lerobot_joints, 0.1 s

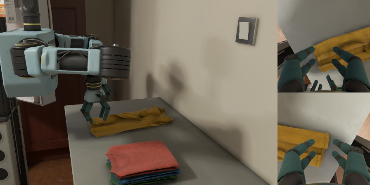R joints 93 30 -107 134 -101 77 84, 280 -53 861, 3 1 -100, -93 -37 -3, 45, tips 19 -30 131, 19 31 131, -19 30 131, -19 -30 131. L joints 84 44 -93 137 -100 88 84, 302 101 889, 1 0 -100, 99 -17 1, 45, tips 19 30 131, 19 -30 131, -19 -30 131, -19 30 131. Torso joints 661. Base. Camera 233 -1050 1292, 22 93 -30, 98 -22 2
{"right_j1.pos": 93.0, "right_j2.pos": 29.7, "right_j3.pos": -107.1, "right_j4.pos": 134.4, "right_j5.pos": -101.2, "right_j6.pos": 76.9, "right_j7.pos": 84.1, "right_grip.pos": 40, "right_thumb_x.pos": 18.8, "right_thumb_y.pos": -30.3, "right_thumb_z.pos": 131.0, "right_index_x.pos": 18.6, "right_index_y.pos": 30.6, "right_index_z.pos": 131.3, "right_middle_x.pos": -18.6, "right_middle_y.pos": 30.2, "right_middle_z.pos": 131.1, "right_ring_x.pos": -18.6, "right_ring_y.pos": -30.2, "right_ring_z.pos": 131.2, "left_j1.pos": 83.6, "left_j2.pos": 43.9, "left_j3.pos": -93.1, "left_j4.pos": 136.9, "left_j5.pos": -99.7, "left_j6.pos": 88.2, "left_j7.pos": 83.6, "left_grip.pos": 40, "left_thumb_x.pos": 18.7, "left_thumb_y.pos": 30.4, "left_thumb_z.pos": 131.3, "left_index_x.pos": 18.6, "left_index_y.pos": -30.4, "left_index_z.pos": 131.3, "left_middle_x.pos": -18.6, "left_middle_y.pos": -30.2, "left_middle_z.pos": 130.9, "left_ring_x.pos": -18.6, "left_ring_y.pos": 30.1, "left_ring_z.pos": 131.4, "t1.pos": 661.2, "forward.pos": 0.0, "left.pos": 0.0, "turn_left.pos": 0.0}

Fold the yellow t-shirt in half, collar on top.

{"right_j1.pos": 91.4, "right_j2.pos": 28.6, "right_j3.pos": -108.0, "right_j4.pos": 133.5, "right_j5.pos": -103.4, "right_j6.pos": 76.7, "right_j7.pos": 89.6, "right_grip.pos": 41, "right_thumb_x.pos": 18.8, "right_thumb_y.pos": -30.0, "right_thumb_z.pos": 131.0, "right_index_x.pos": 18.6, "right_index_y.pos": 31.2, "right_index_z.pos": 131.3, "right_middle_x.pos": -18.6, "right_middle_y.pos": 30.1, "right_middle_z.pos": 131.1, "right_ring_x.pos": -18.6, "right_ring_y.pos": -29.7, "right_ring_z.pos": 131.2, "left_j1.pos": 81.0, "left_j2.pos": 41.7, "left_j3.pos": -95.1, "left_j4.pos": 138.5, "left_j5.pos": -104.0, "left_j6.pos": 87.6, "left_j7.pos": 95.2, "left_grip.pos": 41, "left_thumb_x.pos": 18.7, "left_thumb_y.pos": 30.1, "left_thumb_z.pos": 131.3, "left_index_x.pos": 18.6, "left_index_y.pos": -30.1, "left_index_z.pos": 131.3, "left_middle_x.pos": -18.6, "left_middle_y.pos": -29.7, "left_middle_z.pos": 131.0, "left_ring_x.pos": -18.6, "left_ring_y.pos": 30.5, "left_ring_z.pos": 131.4, "t1.pos": 661.2, "forward.pos": 0.0, "left.pos": 0.0, "turn_left.pos": 0.0}
